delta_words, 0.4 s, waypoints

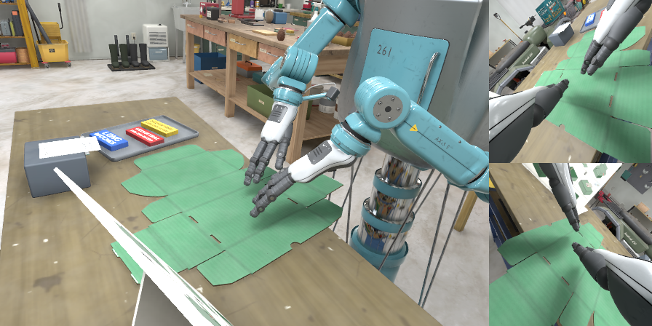R 101 355 681, 16 98 9, -64 17 -75, 27, tips 55 104 75, 27 143 97, 6 149 107. L 141 353 521, 16 98 9, 98 -17 10, 29, tips 56 -104 74, 27 -143 97, 2 -151 104. Base. Camera 404, 3 46 89, 100 -6 0

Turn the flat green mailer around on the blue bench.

R left 86 up 17 near 31 ccw 6 open 2t500500500i500500500m498504495 L right 79 up 15 away 51 ccw 6 tipright 1 open 1t500500500i500501500m502498498 B500500500
